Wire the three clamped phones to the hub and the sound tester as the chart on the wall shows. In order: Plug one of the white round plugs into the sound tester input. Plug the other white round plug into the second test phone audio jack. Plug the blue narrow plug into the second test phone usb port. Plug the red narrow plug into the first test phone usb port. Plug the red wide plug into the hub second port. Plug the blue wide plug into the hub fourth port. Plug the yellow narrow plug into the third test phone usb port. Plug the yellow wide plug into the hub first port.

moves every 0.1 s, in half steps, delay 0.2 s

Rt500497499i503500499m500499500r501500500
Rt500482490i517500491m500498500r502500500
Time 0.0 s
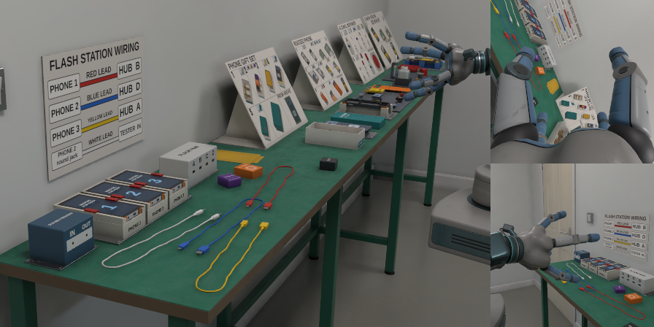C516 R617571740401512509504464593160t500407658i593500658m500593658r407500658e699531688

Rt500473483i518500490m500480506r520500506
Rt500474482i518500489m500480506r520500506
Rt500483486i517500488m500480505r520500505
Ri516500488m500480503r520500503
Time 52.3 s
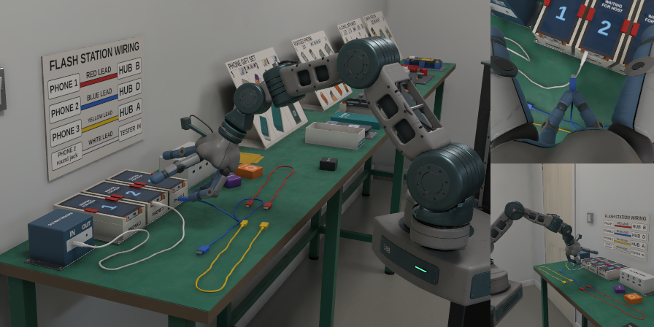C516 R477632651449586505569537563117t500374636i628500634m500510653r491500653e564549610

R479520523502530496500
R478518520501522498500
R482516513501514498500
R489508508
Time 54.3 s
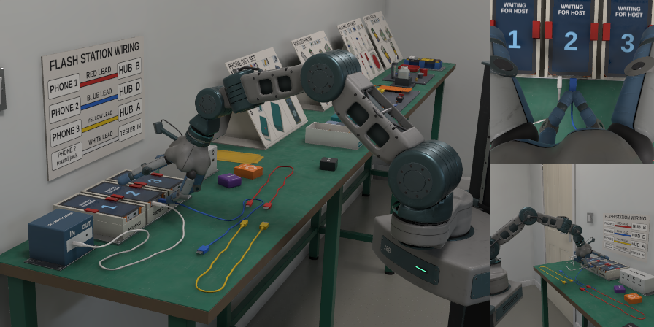C516 R464638661460590515585531542117t500374636i628500634m500510653r491500653e548556615

hold
hold
R487498507
R485496508
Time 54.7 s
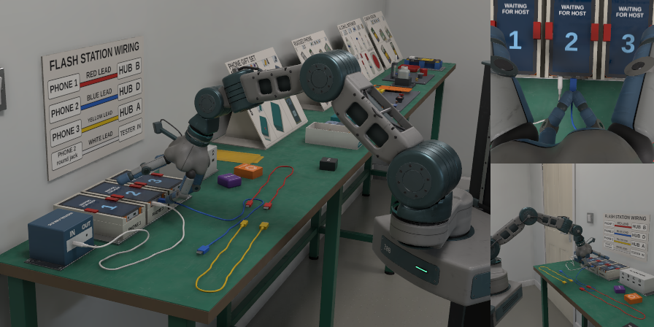C516 R464638661460590515585531542117t500374636i628500634m500510653r491500653e548556615

R484496510
R487498507
R486498506
R487498504
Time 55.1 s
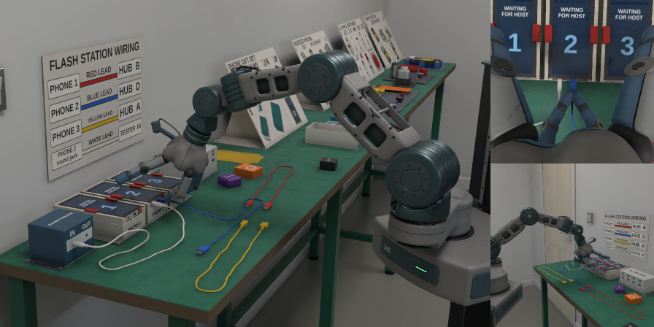C516 R463637662460591515585531542117t500374636i628500634m500510653r491500653e547557615

R491498504
R495500502
R500502500
R503502499
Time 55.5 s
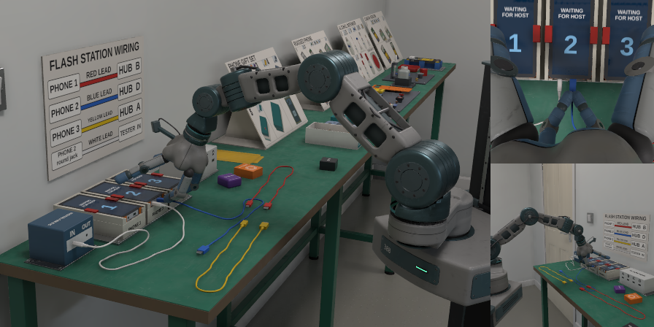C516 R463637662460590515585531542117t500374636i628500634m500510653r491500653e547556615

R503502499
R503500499
R503500499
hold
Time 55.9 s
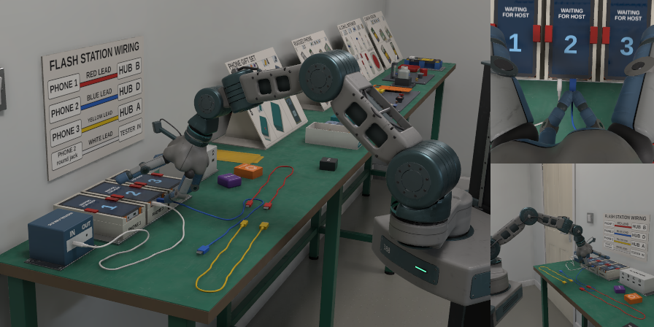C516 R463638662459590515585531542117t500374636i628500634m500510653r491500653e547556615

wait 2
Rm500508500r492500500
hold
Rm500508500r492500500
Rm500509502r490500502
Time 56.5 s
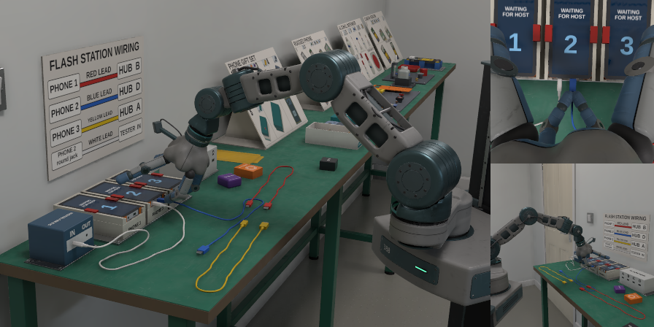C516 R463638662459590515585531542119t500374636i628500634m500511653r489500653e548556615

Rm500504503r496500503
Rm500500503r499500503
Rm500497502r503500502
Rm500498502r502500502
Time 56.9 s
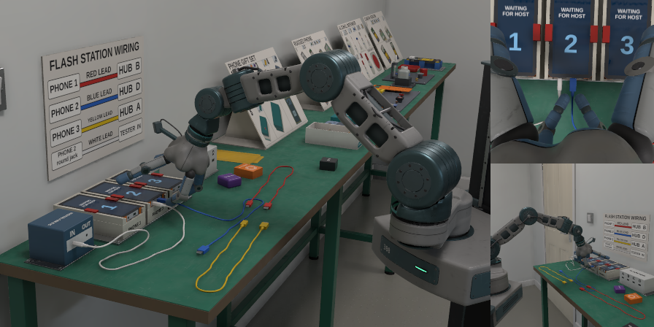C516 R463638661459590515585531542128t500374636i628500634m500520655r480500655e548556615

hold
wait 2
R505490498500498500500
R513478497500494500500
R524466497502484501500
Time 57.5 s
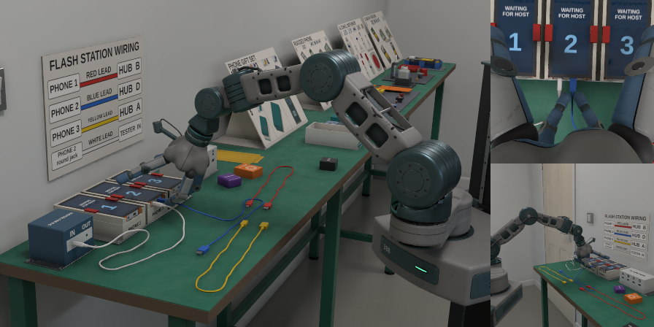C516 R463638661459590515585531542126t500374636i628500634m500518657r482500657e548556615

R534462499501476503500e538482504
R542466506500468504500e542486515
R545474514500464504500
R544484520500462504500
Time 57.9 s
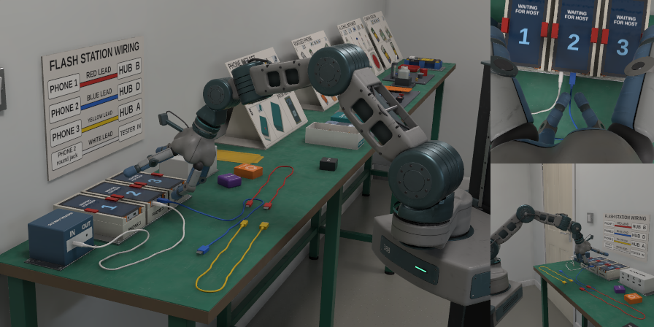C516 R468632661457589512580532551126t500374636i628500634m500518657r482500657e553553615

R544488525499462506500
R546494528499462506500
R544498532497462505500
R542500533497462505500
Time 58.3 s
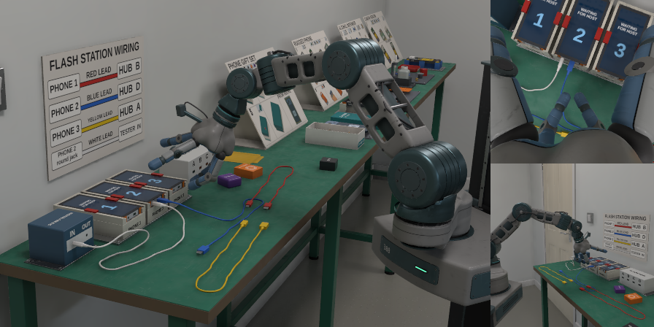C516 R477627664452588501562534571126t500374636i628500634m500518657r482500657e560550620

R541502534497462505500
R541502534497460505500
R540504536495460504500
R536506539495462504500
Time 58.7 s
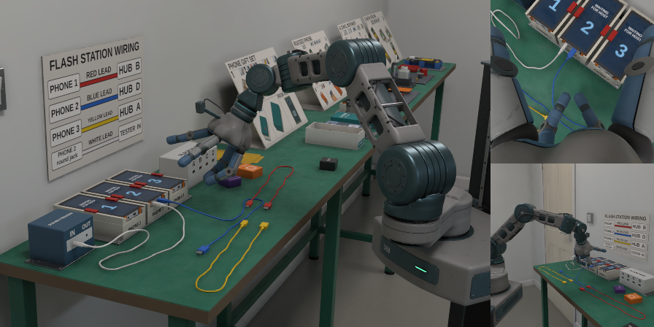C516 R485627670450586487540536584126t500374636i628500634m500518657r482500657e562552630

R536510539495462504500
R536510539495462504500
R535510541494460504500e484514593
R535512541494460504500
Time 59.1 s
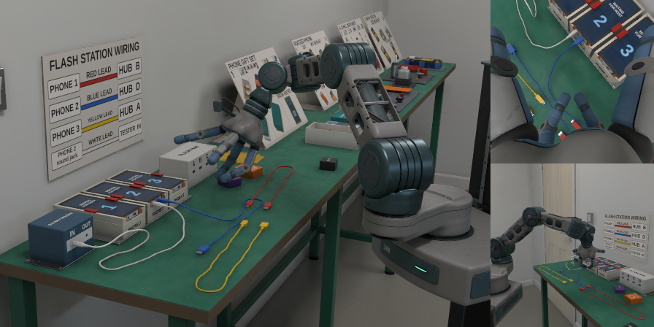C516 R493628677453584472514538591126t500374636i628500634m500518657r482500657e560556645

R534512540494462504500
R533514537494462504500
R532514539494462504500
R531518541494462504500
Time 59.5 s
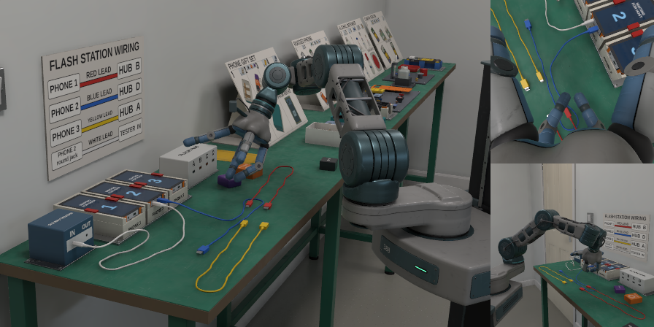C516 R501630684461581457487541590126t500374636i628500634m500518657r482500657e557560664

R529520540494462504500
R528524537495464502500
R527528534495468502500
R524532528496476503500e506514564
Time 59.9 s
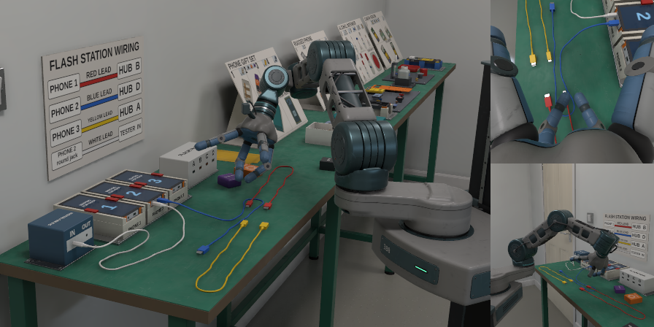C516 R507633692472579445462544581126t500374636i628500634m500518657r482500657e556560684

R519534523497484501500e507514544
R511526513500492500500e502508521
R504514506e499504506
R499504502e499496502
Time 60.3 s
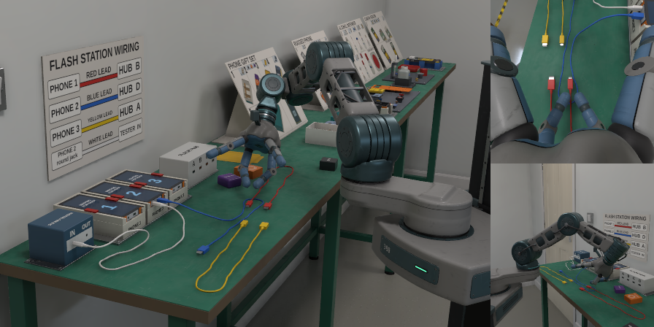C516 R513639698482576438447546571126t500374636i628500634m500518657r482500657e557563698

Re498500499
R500500500500500500500
hold
hold
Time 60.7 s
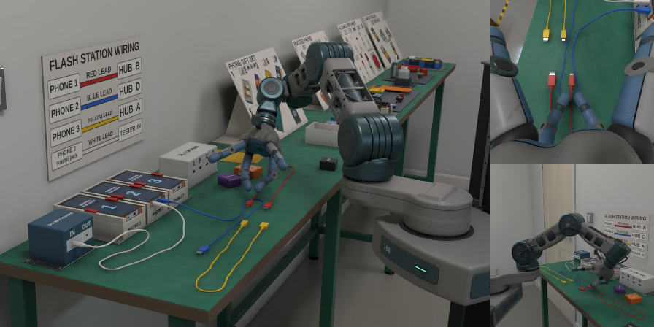C516 R513641699483577438446546571126t500374636i628500634m500518657r482500657e557563698

R500506496
R498512490e497490487
R497520483e497484480
R498526481e493494474
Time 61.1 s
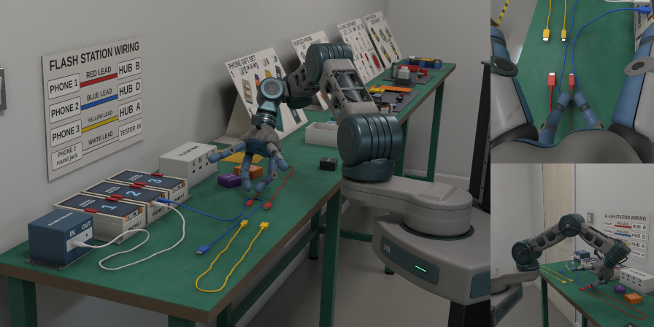C516 R513642699483576438446546571126t500374636i628500634m500518657r482500657e557563698

R499526484e491506478
R498524490e494506486
R501516498501502498500
R500512500m500502502r497500501
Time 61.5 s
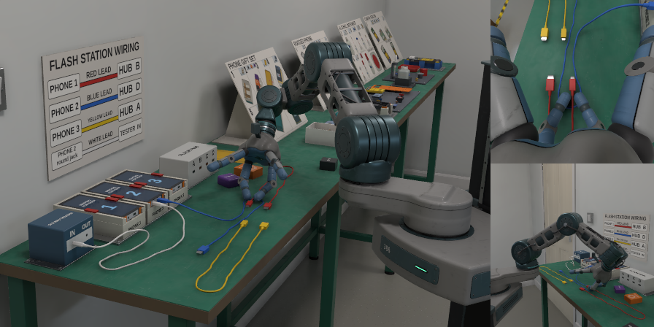C516 R513647695483576438446546571125t500374636i628500634m500518657r483500657e555563694

Rm500506504r493500503
R498508499500500500500m500509505r489500505
Rm500512506r486500506
Rm500515506r484500506
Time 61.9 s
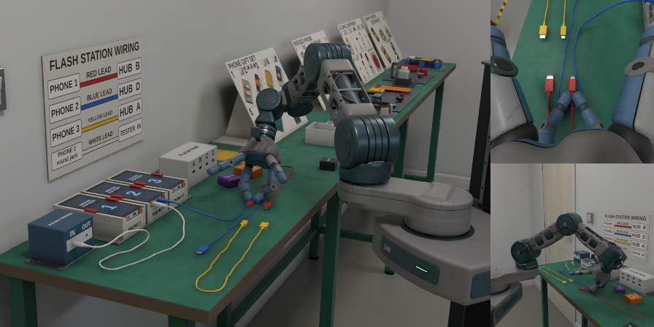C516 R513648695483577438446546571121t500374636i628500634m500513655r486500655e555563694

Rm500519507r481500507
Rm500483490r517500490
hold
hold
Rm500489493r511500493
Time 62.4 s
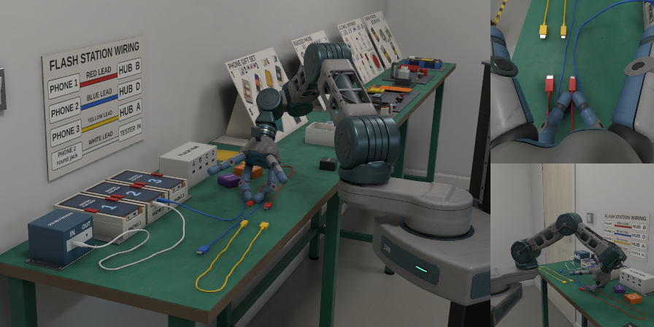C516 R513649695483577438446545571119t500374636i628500634m500511655r488500654e556563693

R498502499m501490494r510499494
Rm501490494r510499494
Rm501490495r509499495
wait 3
R497490496500502500500
R496474494500508500500
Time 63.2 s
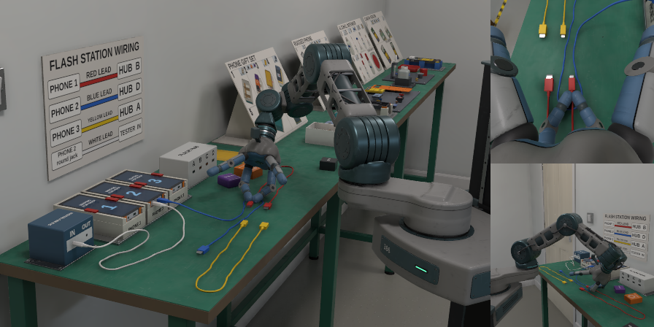C516 R513649695483577438446546571117t500374636i628500634m500510654r489500654e555563693

R495452488503516499500m500489494r511500494
R492438480503526499500m500488493r512500493
R489438469504532497500m500487492r513500492
R483442462504538497500m500486491r514500491
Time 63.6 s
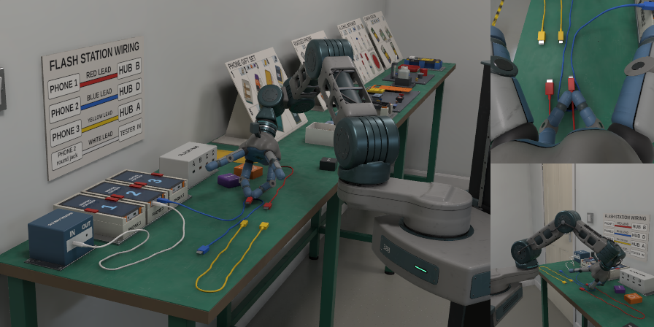C516 R512644694480577440451545574118t500374636i628500634m500510654r489500654e557558690

R479450453504538497500
R475456449503538499500m500485491r515500491
R472464445503538499500
R471470442504538497500
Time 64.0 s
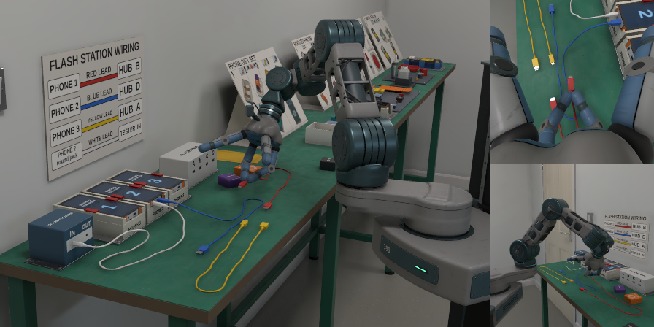C516 R508631685465579450475543587117t500374636i628500634m500510654r489500654e560543669

R468476439505538496500
R467480438503538495500
R465484437502540496500
R465488437502540496500
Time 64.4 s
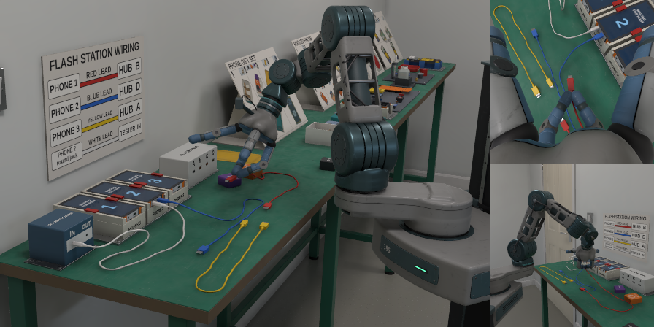C516 R502625675455581462498541591117t500374636i628500634m500510654r490500654e561537653

R463492436502538496500
R460496437503538495500
R460498439503538495500
R460502439503538495500
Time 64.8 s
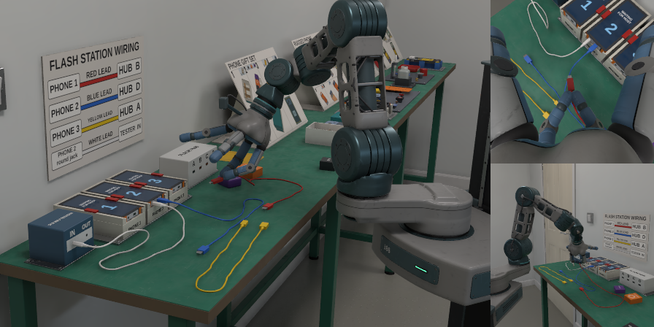C516 R494623662449583477526540588117t500374636i628500634m500509654r490500654e562532632

R459506441502538496500
R456510441502540496500
R452512444502540496500
R450516448503538495500
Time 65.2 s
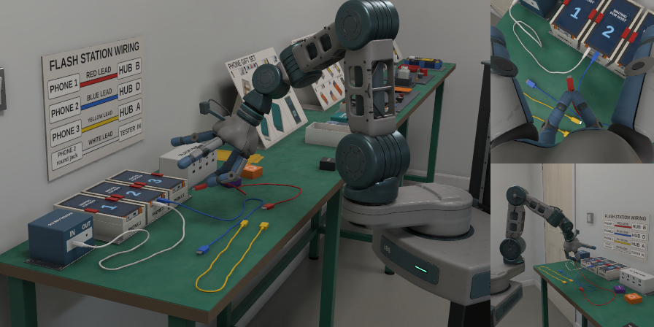C516 R486624650448585492550538577116t500374636i628500634m500509654r490500654e565531616

R449520451503538495500
R447526455502540496500
R445532463500538496500
R444538473500532496500
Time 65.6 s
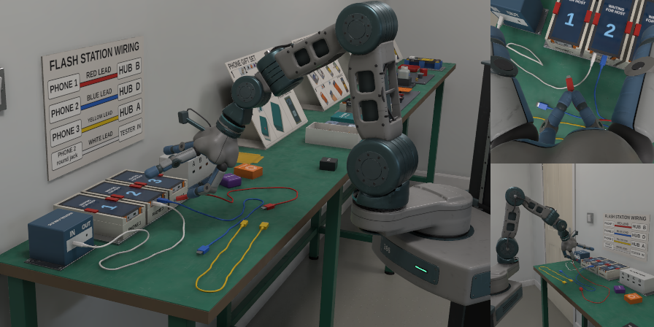C516 R474628639451587509574535557116t500374636i628500634m500508653r490500654e560532607

R449540485501522498500
R459536492500512500500
R473524500
R485514503
